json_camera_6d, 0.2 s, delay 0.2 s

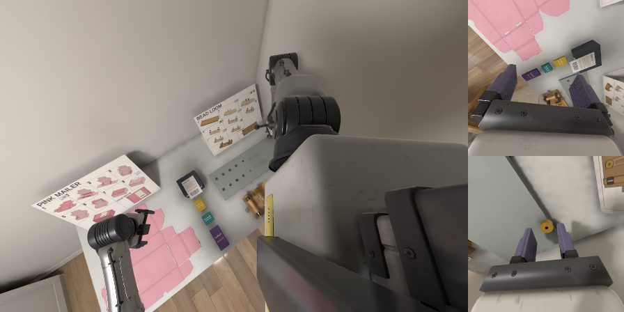R 239 -147 1042, 0 37 93, -25 -90 35, 38. L -337 269 590, 0 36 93, 7 -93 36, 94. Base. Head -86 69. Camera 976, 0 -36 -93
{"right": {"position": [0.239, -0.147, 1.042], "rotation": [-0.968, 0.233, -0.091, -0.250, -0.901, 0.354], "gripper": 0.038}, "left": {"position": [-0.337, 0.269, 0.590], "rotation": [-0.998, -0.064, 0.025, 0.069, -0.930, 0.362], "gripper": 0.094}, "base": [0.000, 0.000, 0.000], "head": [-1.502, 1.200]}

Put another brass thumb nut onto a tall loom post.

{"right": {"position": [0.238, -0.145, 1.051], "rotation": [-0.968, 0.233, -0.092, -0.250, -0.902, 0.351], "gripper": 0.038}, "left": {"position": [-0.337, 0.269, 0.590], "rotation": [-0.998, -0.064, 0.025, 0.069, -0.930, 0.361], "gripper": 0.094}, "base": [0.000, 0.000, 0.000], "head": [-1.502, 1.200]}
